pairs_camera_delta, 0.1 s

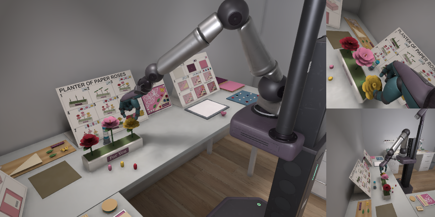R -146 34 1030, 0 90 44, -94 -15 31, 26, tips 15 19 124, 15 75 125, 7 43 74, -9 40 66, -21 39 59. Base. Camera 645, -2 -90 -44

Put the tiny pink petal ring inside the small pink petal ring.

position x=+8 y=-51 z=-19 rotation rx=+0.0 ry=+0.9 rz=+0.4 grip=+1 thumb thumb_x=+0 thumb_y=-1 thumb_z=+0 index index_x=+0 index_y=+1 index_z=+0 middle middle_x=+0 middle_y=+0 middle_z=+0 ring ring_x=+0 ring_y=+0 ring_z=+0 little little_x=+0 little_y=+0 little_z=+0 | base forward=+0 left=+0 turn_left=+0.0
